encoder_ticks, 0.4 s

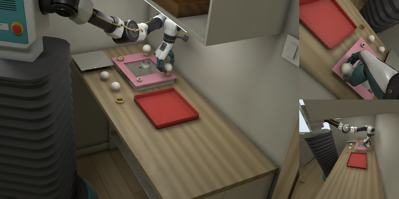R joints 41 32 42 29 -102 -159, 439 -545 89, 27 -26 -93, -67 64 -38, 35, tips 15 23 124, 25 73 125, 6 73 125, -10 42 56, -22 41 51. Torso joints 431. Base. Camera -1295 -674 1033, 83 10 -55, 16 -99 6
2519,2417,2528,2374,885,236,35,15,23,124,25,73,125,6,73,125,-10,42,56,-22,41,51,431,0,0,2048

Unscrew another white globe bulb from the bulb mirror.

2519,2412,2528,2351,878,159,46,15,15,124,25,81,125,6,81,125,-10,41,57,-21,41,51,431,0,0,2048
